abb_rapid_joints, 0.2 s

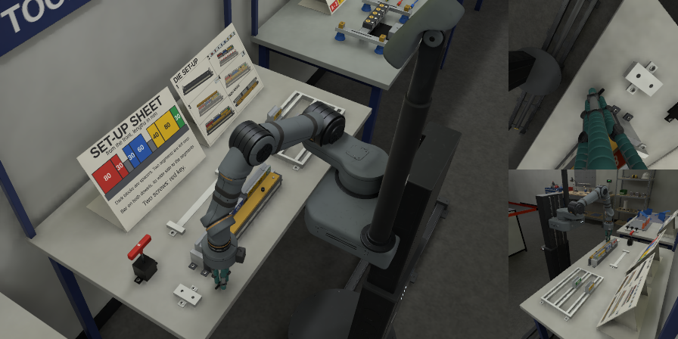R joints 11 -86 62 96 -7 25 -98, 315 347 870, 0 0 -100, 22 98 0, 16. Torso joints 885. Base. Camera -223 1033 2295, 36 -58 -73, -85 -53 0
MoveAbsJ [11.0,-86.1,61.5,96.4,-6.7,25.4,-98.3], vmax, fine, tool0;
g_MoveTo 15.9;
Set_torso [885.4];
Set_base [0.0,0.0,0.0];

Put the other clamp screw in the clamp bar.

MoveAbsJ [10.6,-85.9,55.6,98.9,-8.7,29.8,-98.9], vmax, fine, tool0;
g_MoveTo 13.3;
